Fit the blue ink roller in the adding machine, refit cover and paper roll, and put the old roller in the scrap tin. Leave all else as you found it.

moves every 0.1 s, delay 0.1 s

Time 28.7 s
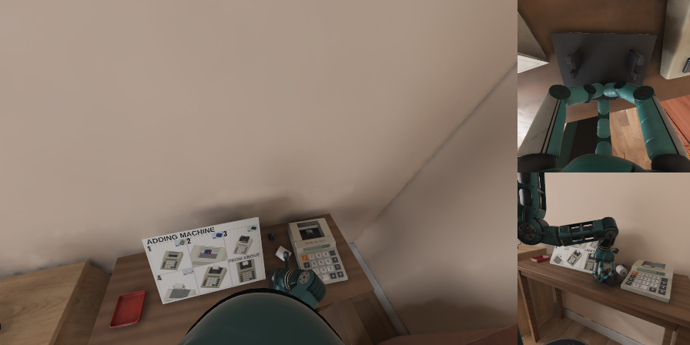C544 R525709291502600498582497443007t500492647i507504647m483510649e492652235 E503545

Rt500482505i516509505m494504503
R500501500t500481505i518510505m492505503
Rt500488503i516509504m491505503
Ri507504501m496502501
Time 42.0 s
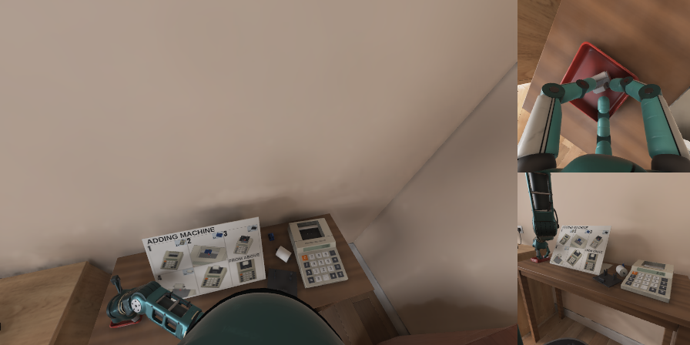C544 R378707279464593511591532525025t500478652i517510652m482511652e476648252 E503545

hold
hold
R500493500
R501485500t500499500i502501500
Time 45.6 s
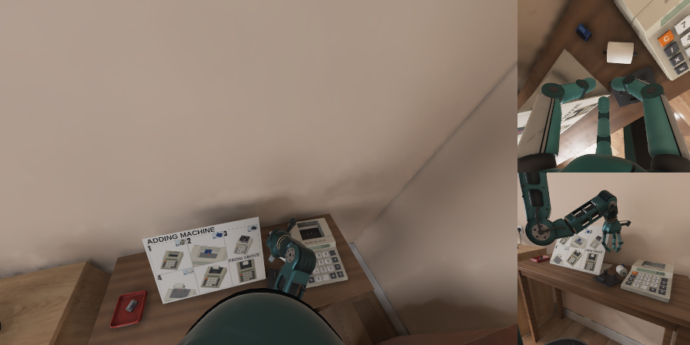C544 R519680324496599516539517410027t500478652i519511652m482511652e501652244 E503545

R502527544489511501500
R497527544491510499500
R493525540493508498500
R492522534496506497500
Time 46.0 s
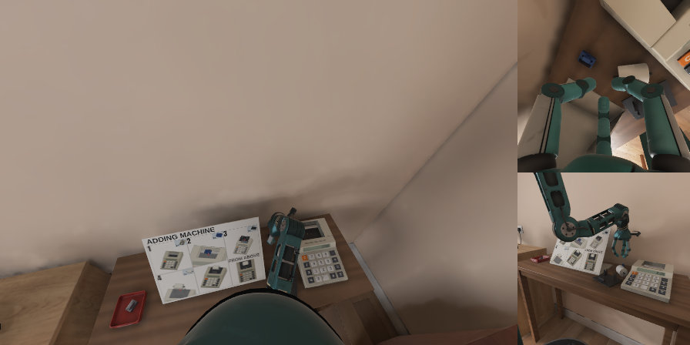C544 R519692342497600502525503403027t500478652i519511652m482511652e506650262 E503545

R494516525498505497500
R496510516500503497500
R498505507
R499502502
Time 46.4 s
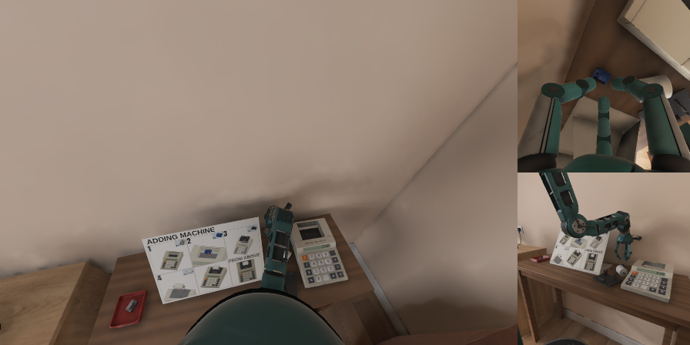C544 R517697349500600500521500402027t500478652i519511652m482511652e506648268 E503545

R499501500500500500500
hold
R500501500
R500507500
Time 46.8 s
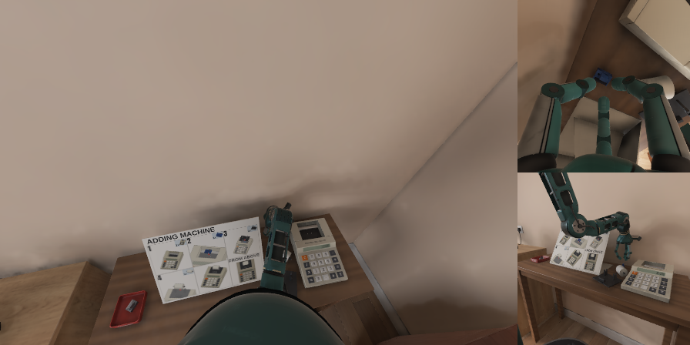C544 R517697350501600500520500402027t500478652i519511652m482511652e506648269 E503545

R500514500
R500517500
R500517500
R500515500
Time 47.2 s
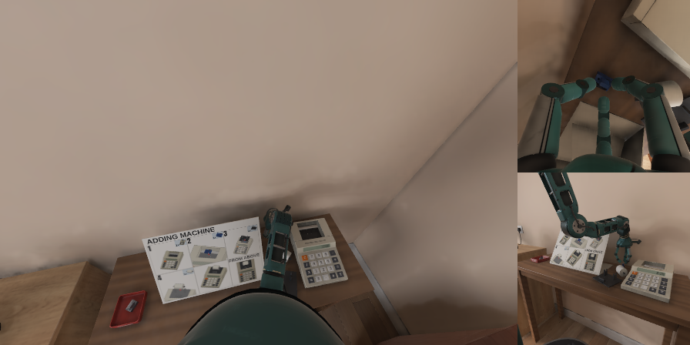C544 R517703350500600500520500402027t500478652i519511652m482511652e506648268 E503545

R500513499
R500507499
R500502500
hold
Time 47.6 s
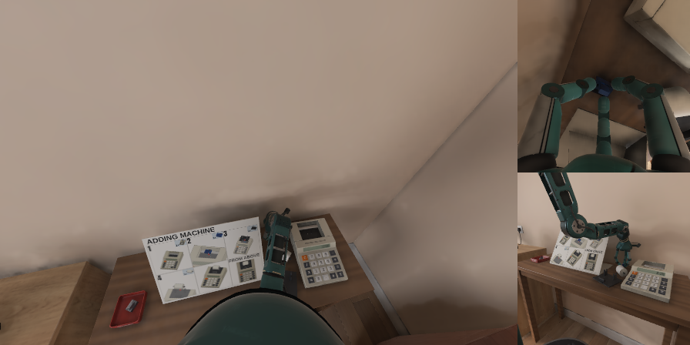C544 R517708350500600500520500402027t500478652i519511652m482511652e506648268 E503545

Rt500504500i496498500m503498500
hold
Rt500504500i496498500m504498500
Rt500504500i496497500m504498500
Rt500504500i496497500m504498500
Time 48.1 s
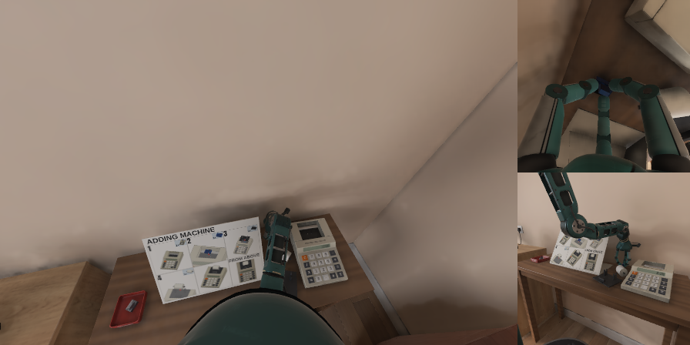C544 R517707350500600500521500402019t500482652i515509652m485509652e506648268 E503545

Rt500504500i496497500m504498500
Rt500504500i495497500m504498500
Rt500504500i495497500m504498500
Rt500501499i497499498m502499499
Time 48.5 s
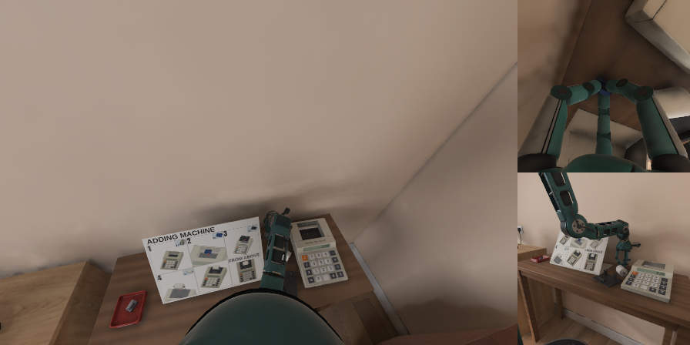C544 R517707350500600500521500402010t500487653i511506653m489507653e506648268 E503545

Rt500505497i493496495m507496496
Rt500509495i488493492m512493492
Rt500510495i487492492m513492492
hold
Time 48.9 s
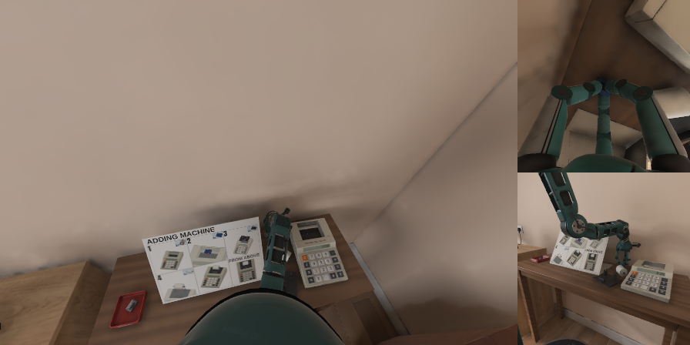C544 R517707350500600500521500402007t500488652i510506652m490506652e506648268 E503545

hold
R500493500501498500500
R501486500503496500500
R503482499507489500500
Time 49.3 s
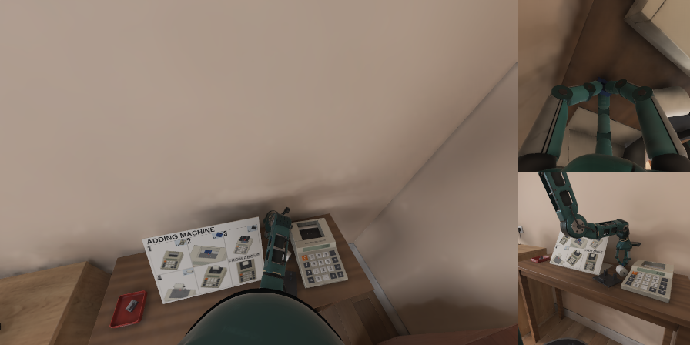C544 R517704350500600502523502403006t500488651i510506652m490506652e506648267 E503545

R506482498510481498500
R507482498512477496500
R508483499513475495500
R509485499512474493500
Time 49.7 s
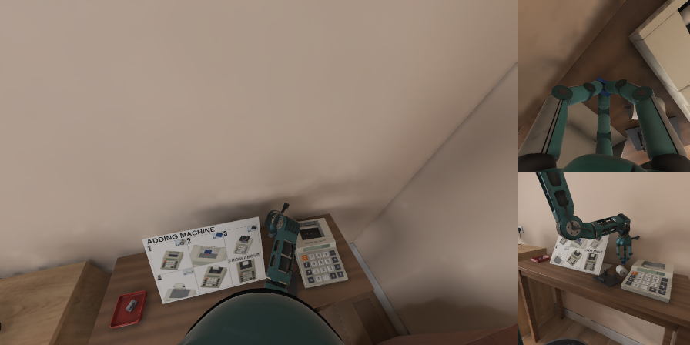C544 R520697349502598520553516417006t500488651i510506652m490506652e506650261 E503545

R509486500512474491500
R509488500510474489500
R510488500508474488500
R510489501507475487500
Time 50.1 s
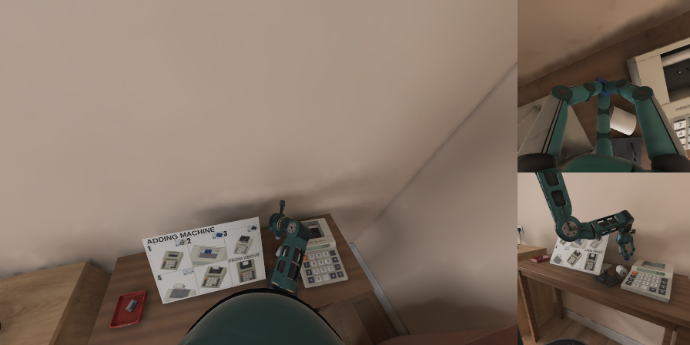C544 R524691350506593536583515447006t500488651i510506652m490506652e508650260 E503545

R510490502507475486500
R510491502506475485500
R510491502504476484500
R510492502504476483500
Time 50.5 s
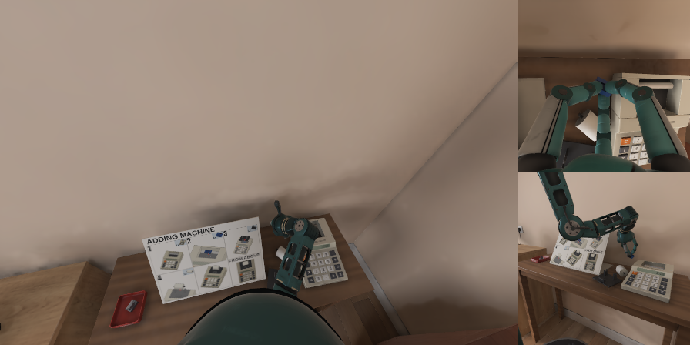C544 R528687351510588547597501478006t500488651i510506652m490506652e509650261 E503545

R510493502504476482500
R510494502503477482500
R510495502502478481500
R510496502501478480500
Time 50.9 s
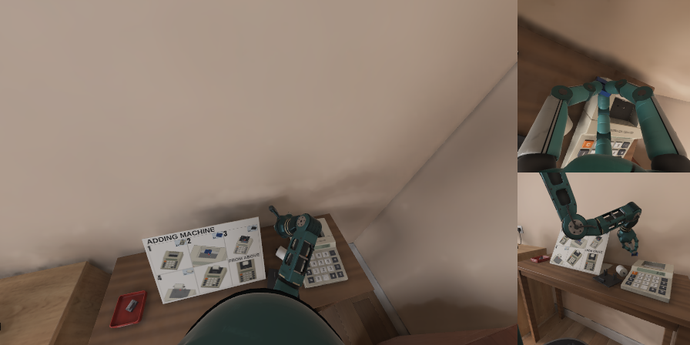C544 R532684352515582556596475512006t500488651i510506652m490506652e511649264 E503545

R509496502500478480500
R510497502499478480500
R510498501499479480500
R510498501498479480500
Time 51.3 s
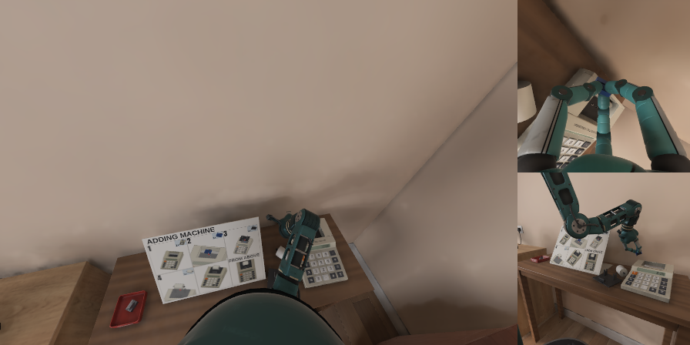C544 R537682353519576562575448541006t500488651i510506652m490506652e512648267 E503545

R509498501497479479500
R509499501495479479500
R509499501494479479500
R510500502493480480500
